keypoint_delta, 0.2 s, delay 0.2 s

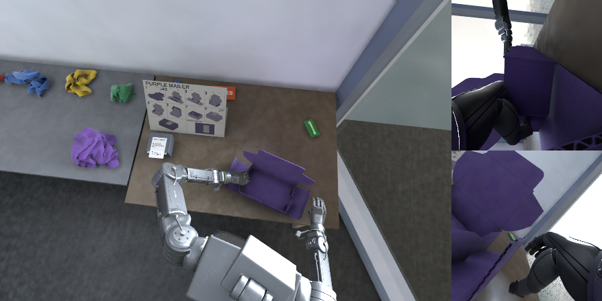R 403 1288 202, 12 81 57, 17 -59 79, 62, tips 13 2 104, 17 77 105, 3 76 105, -11 77 102, -24 79 90. L 100 1342 364, 54 67 51, -83 31 47, 0, tips 9 -28 92, 17 -39 90, 5 -39 52, -9 -36 47, -18 -35 42. Base. Camera 1374, -1 94 35, 100 1 0

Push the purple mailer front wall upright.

R500502502500502496501497503t500500500i500500500m500500500r500500500l500500500 L499507501506495501506494500t507481488i502509492m500500501r500501500l500500500
